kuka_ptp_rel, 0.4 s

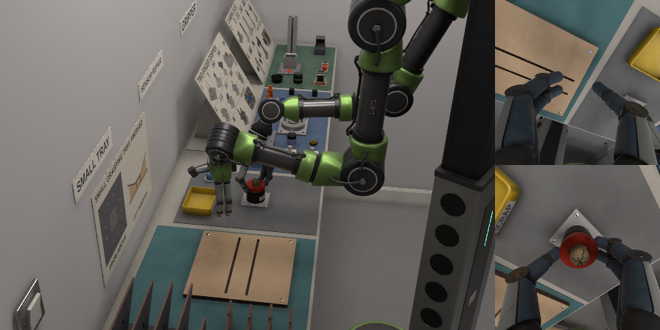R joints -39 16 72 26 -61 133, 470 141 58, -1 -6 -100, -19 -98 6, 47, tips 0 -32 145, 12 32 146, -12 33 146. L joints 29 -6 110 34 -90 114, 420 349 119, -5 4 -100, 75 -66 -7, 44, tips 0 31 145, 12 -30 146, -12 -30 146. Torso joints 792. Base. Camera -560 1462 1170, 53 -66 -53, -78 -62 0

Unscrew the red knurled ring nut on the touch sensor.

R: PTP_REL {A1 0.88, A2 9.82, A3 -15.07, A4 2.76, A5 -26.06, A6 -45.55}
R: GRIP(32.3)
R: SET_thumb({thumb_x 0.0, thumb_y -1.3, thumb_z 1.0})
R: SET_index({index_x 0.0, index_y 1.0, index_z -0.2})
R: SET_middle({middle_x 0.0, middle_y 0.9, middle_z -0.2})
L: PTP_REL {A1 -0.08, A2 0.10, A3 -0.13, A4 -0.04, A5 0.04, A6 0.06}
